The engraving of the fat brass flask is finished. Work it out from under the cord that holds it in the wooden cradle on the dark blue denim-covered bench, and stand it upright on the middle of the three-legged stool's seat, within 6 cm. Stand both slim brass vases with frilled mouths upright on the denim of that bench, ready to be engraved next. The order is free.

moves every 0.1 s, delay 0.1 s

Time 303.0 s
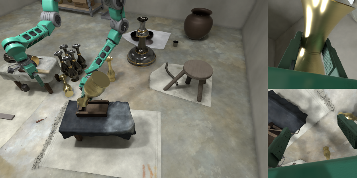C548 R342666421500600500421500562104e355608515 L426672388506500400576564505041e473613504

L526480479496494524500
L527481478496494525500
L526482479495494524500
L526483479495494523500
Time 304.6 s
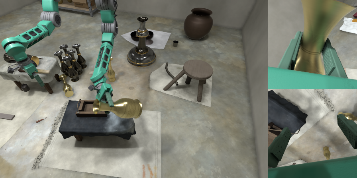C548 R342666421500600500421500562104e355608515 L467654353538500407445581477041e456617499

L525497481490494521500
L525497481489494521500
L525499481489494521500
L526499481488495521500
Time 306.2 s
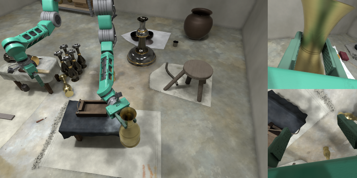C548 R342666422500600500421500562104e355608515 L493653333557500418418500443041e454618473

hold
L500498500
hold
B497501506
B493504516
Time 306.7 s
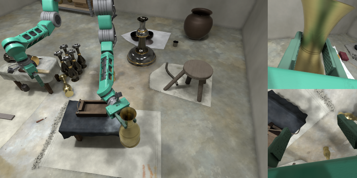C548 R342666421500600500421500562104e355608515 L493653333557500418418500443041e454618473

B488506527
B483509537
B479511547
B475512556
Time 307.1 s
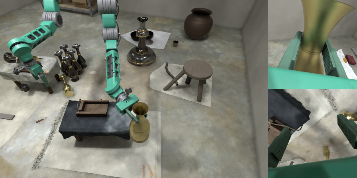C548 R354666419500600500417500556104e360608513 L511653342563500422422500437041e463618479

B472513563
B469515569
B467516573
B466516576
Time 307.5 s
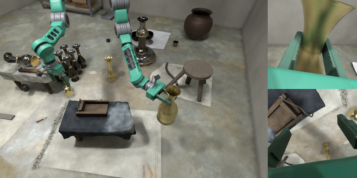C548 R386666417500600500408500539104e375607511 L555653371576500435435500424041e481618497

B465516578
B465516578
B466516576
B467515573
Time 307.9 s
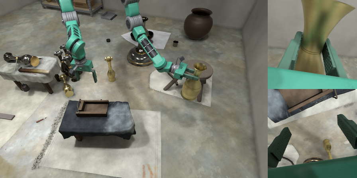C548 R426666424500600500401500516104e392607512 L601653418589500454454501411041e500618523

B469514569
B473513561
B476512554
B480510545
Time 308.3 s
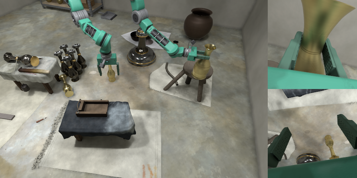C548 R459666438500600500400500495104e408607516 L631653469597500474474501403041e510618549

B485508534
B490506524
B495503514
L500499497
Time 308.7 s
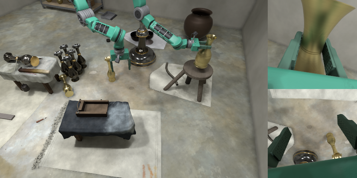C548 R475666448500600500401500484104e415608520 L643653498599500485485501401041e514618564

hold
hold
hold
hold
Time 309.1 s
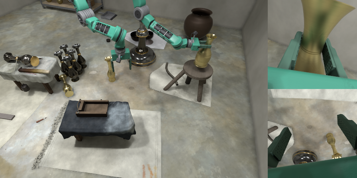C548 R476666447500600500401500484104e416608520 L643653498599500486486500401041e514618565

hold
hold
hold
L501506501
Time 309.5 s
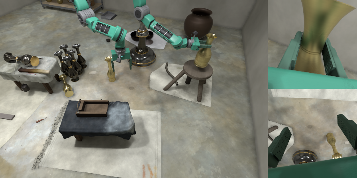C548 R476666448500600500401500483104e416608520 L643653499599500486486501401041e514618565

L502514503
L502522505
L502523504
L501523502500500501500
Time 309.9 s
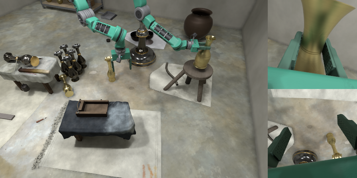C548 R476666448500600500401500483104e416608520 L643658500599499486486500401041e515618564

L501518500
L501513500
L501510500
L501505500
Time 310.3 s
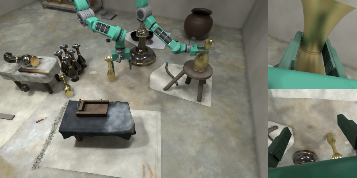C548 R476666447500600500401500483104e416608520 L643666501599500486486500401041e519617561

hold
L500501500
hold
hold
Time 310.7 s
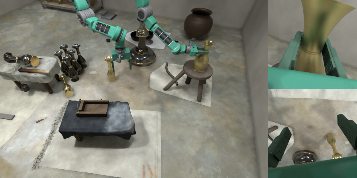C548 R476666447500600500401500483104e416608520 L644667501599500486486500401041e519617560

L500502500500500500529
hold
hold
hold
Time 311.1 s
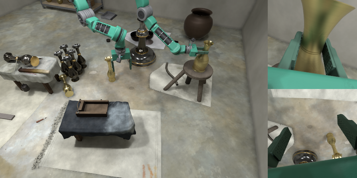C548 R476666447500600500401500483104e416608520 L644668501599499486486500401043e520617560

hold
hold
hold
hold
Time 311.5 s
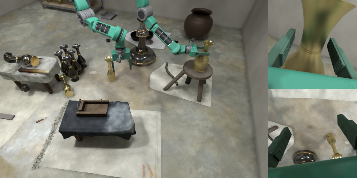C548 R476666447500600500401500483104e416608520 L644668501599500486486500401071e520617560

L496498501500500501534
L489495501500500503500
L479492503501500505500
L470488504501500507500
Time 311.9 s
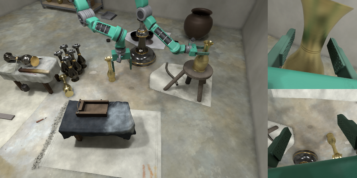C548 R477666447500600500401500483104e416608520 L642667501599501486486500401071e517617562

L465486505501500510500
L464485504501500513500
L464485505502500517500
L463486505503500521500
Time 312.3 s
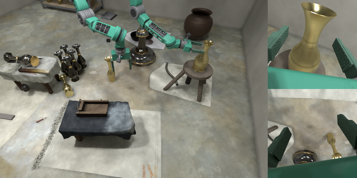C548 R476666447500600500401500484104e416607520 L628662503598516486486500401104e504618574

L463488504503500525500
L464492503503500527500
L467497503503500527500
L471501503504500527500
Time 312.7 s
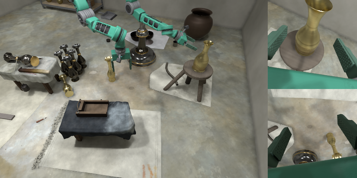C548 R476666448500600500401500484104e416607520 L613657505587547488486500401104e495614583

L474503503504500528500
L475504503503499528500
L474505503503499528500
L474505504504499528500
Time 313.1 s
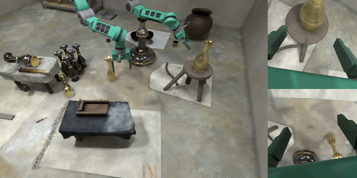C548 R476666447500600500401500483104e416608520 L602657507564576491486500401104e496611582

L474505504504500529500
L474504504504499529500
L475502503504499527500
L478500503503499524500
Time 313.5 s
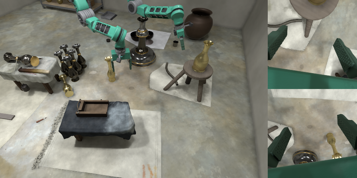C548 R476666447500600500401500483104e416608520 L590659508530595495485500401104e502610575

L482500503503499520500
L487500503502499514500
L492501502502499509500
hold
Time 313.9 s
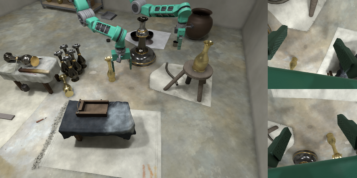C548 R476666447500600500401500483104e416608520 L583659509504600499485500401104e508608570

hold
hold
hold
B498494506
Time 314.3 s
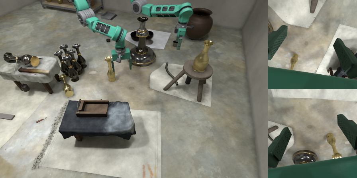C548 R476666447500600500401500483104e416608520 L582659509500600500486500401104e509608569

B494484516
B490472527
B487462537
B485453546
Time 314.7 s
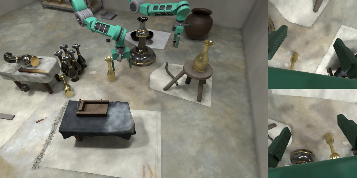C548 R475666451500600500403500478104e411607520 L577659519500600500492500400104e503608572

B483446553
B482442557
B481439560
B481438561
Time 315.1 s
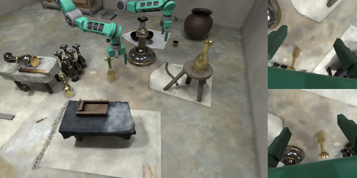C548 R468666459500600500407500462104e395607517 L557659543500600500508500400104e477608584

B481441559
B482445555
L502499499 B485451548
B487460539
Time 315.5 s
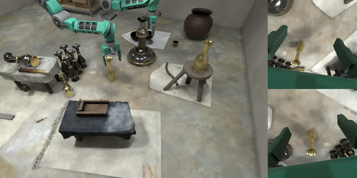C548 R457666468500600500415500447104e376607512 L531659566500600500525500403104e445608592

B490470531
B493481520
B497492508
hold
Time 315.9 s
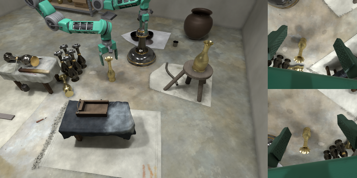C548 R453666470500600500420500440104e367608507 L518659574500600500533500406104e428608593

hold
hold
hold
hold
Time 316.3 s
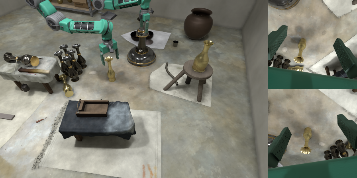C548 R454666470500600500420500440104e367608507 L520659574500600500533500406104e428608593

hold
hold
hold
hold
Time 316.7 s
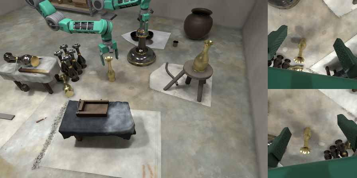C548 R454666470500600500420500440104e367608507 L520659574500600500533500406104e428608593

hold
R497500501500496500500 L497501499500501500500
R495501502500492500500 L495502498500502500500
R491502503500486500500 L492503498500503500500
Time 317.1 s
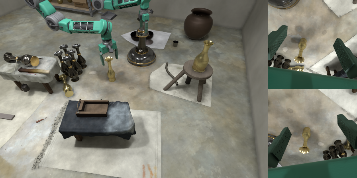C548 R453666471500600500422500437104e366608507 L519659574500600500532500405104e427608593

R487502505500480500500 L489504497500504500500
R483502506500473500500 L487505496500505500500
R479503508500468500500 L484506495500505500500
R475504509500461500500 L482507494500506500500
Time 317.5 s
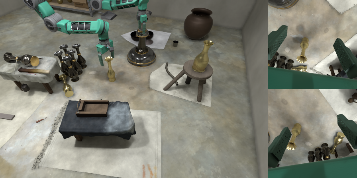C548 R448667473500600500446500416104e362610509 L514661572500600500527500404104e424608594

R473504510500456500500 L479507493500507500500
R471504511500454501500 L478508493500508500500
R471504511500453501500 L477508493500508500500
R471504511500452501500 L478509493500508500500
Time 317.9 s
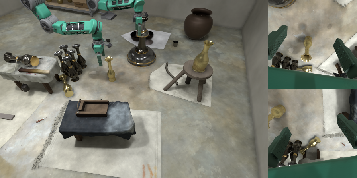C548 R437668477500600500504500400104e351615514 L506664570500600500517500401104e416608596

R470505510500452500500 L478508492500508500500
R471504510500452500500 L478508492500508501500
R471504511500453501500 L477508493500508501500
R471504511500453501500 L478508493500508500500
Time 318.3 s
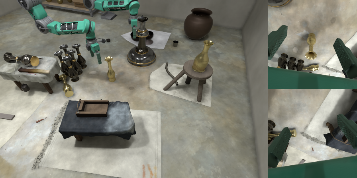C548 R425670482500600500566500425104e340618519 L496667567500600501505501400104e409608599

R471504511500452500500 L478508493500508500500
R470504511501453500500 L478509493499508500500
R471504511500453500500 L478509493499508500500
R471504510500453500500 L478508493500508500500
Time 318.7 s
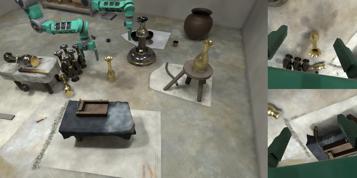C548 R413671487500600500599500483104e328619524 L487671564500600500493500400104e402607603

R471505511500453501500 L478508492500508500500
R471504511500453501500 L478508493500508500500
R471504511500452500500 L478508493500508500500
R471504511500452500500 L477508492500508500500
